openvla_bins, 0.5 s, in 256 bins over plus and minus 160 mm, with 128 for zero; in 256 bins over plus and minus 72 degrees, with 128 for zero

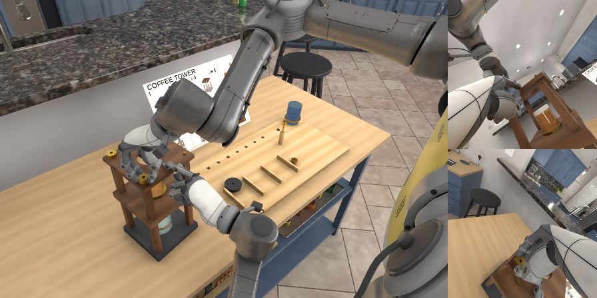R -178 61 714, -2 77 64, -93 -25 28, 15, tips 16 35 134, 26 68 135, 7 65 134, -11 45 62. L -121 101 776, -76 7 64, 40 83 39, 0, tips 27 -85 102, 31 -119 131, 5 -44 70, -11 -40 63. Base. Camera 836, 2 -76 -65

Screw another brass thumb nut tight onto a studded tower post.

128 130 127 126 195 186 41 127 115 132 130 136 131 128 134 130 128 127 129 128 128 128 128 128 128 0 128 128 128 128 128 128 128 128 128 128 128 128 128 128 128
